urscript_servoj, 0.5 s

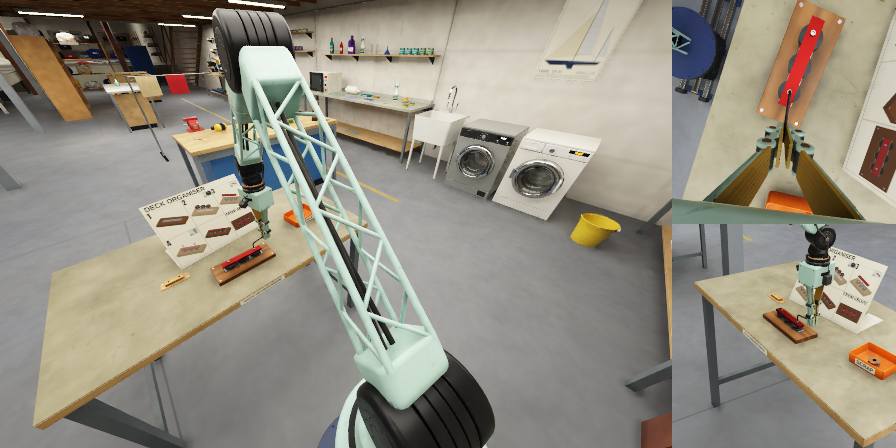R joints 10 47 93 1 41 66, 858 -139 92, -1 1 -100, 97 24 -1, 3. Torso joints 166. Base. Camera 45 152 769, 59 -53 -61, -67 -74 0
servoj([0.1699, 0.8246, 1.6202, 0.0135, 0.7107, 1.1500])
rq_move(251)
set_torso([0.166])
set_base([0.000, 0.000, 0.0000])

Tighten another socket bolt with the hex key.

servoj([0.1454, 0.7998, 1.6435, 0.0032, 0.6997, 1.0328])
rq_move(255)
